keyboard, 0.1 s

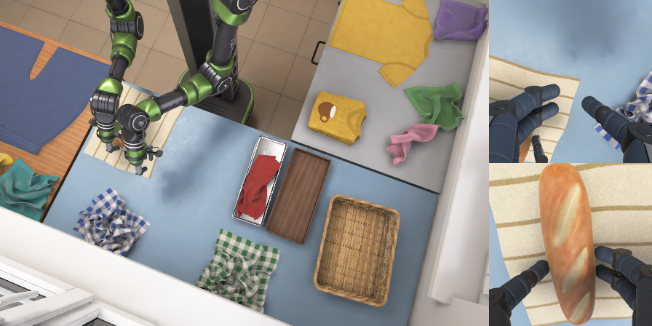R -487 1217 381, 0 100 0, 39 0 92, 49, tips 0 -32 145, 12 35 147, -12 34 146. L -351 1126 269, -3 100 -8, -15 -8 -98, 25, tips 0 22 145, 12 -20 147, -12 -20 147. Base. Camera 1268, 1 97 23, 100 -1 0

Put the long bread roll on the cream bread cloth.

R> d2 f2 w4 x15
